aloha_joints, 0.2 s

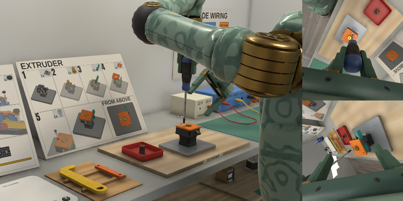R joints 73 58 -68 108 -90 61 41, 502 -143 148, 15 75 -65, -27 -60 -75, 90. L joints 109 1 -80 75 -130 128 140, 485 -48 262, 1 0 -100, 94 34 1, 29. Torso joints 290. Base. Camera -304 951 450, 66 -71 -22, -73 -69 4
[1.897, 0.012, -1.389, 1.305, -2.267, 2.241, 2.438, 0.26, 1.266, 1.004, -1.185, 1.884, -1.573, 1.065, 0.716, 0.82, 0.290, 0.000, 0.000, 0.000]

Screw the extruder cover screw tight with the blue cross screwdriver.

[1.898, 0.011, -1.390, 1.304, -2.266, 2.241, 2.438, 0.00, 1.266, 1.004, -1.184, 1.884, -1.572, 1.065, 0.716, 0.82, 0.290, 0.000, 0.000, 0.000]
